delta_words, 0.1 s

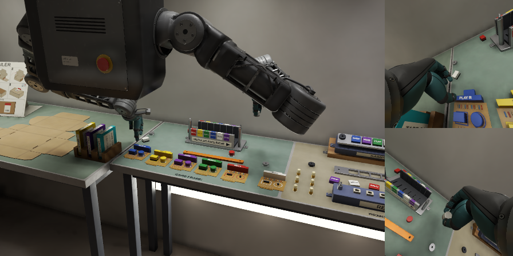R 248 445 1258, 1 100 0, 28 -1 96, 16, tips 15 30 124, 23 59 126, 6 61 125, -10 43 56. L -230 587 1350, 1 100 10, 0 10 -100, 34, tips 15 -22 125, 24 -71 125, 6 -71 125, -10 -40 66. Base. Camera 650, 0 38 93, 100 0 0

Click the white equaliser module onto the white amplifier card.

R right 13 down 6 near 52 ccw 10 close 15t502518494i498491497m500492497r500499500 L right 3 away 15 ccw 6 open 1t500500500i500500500m500500500r500500499 B500500500
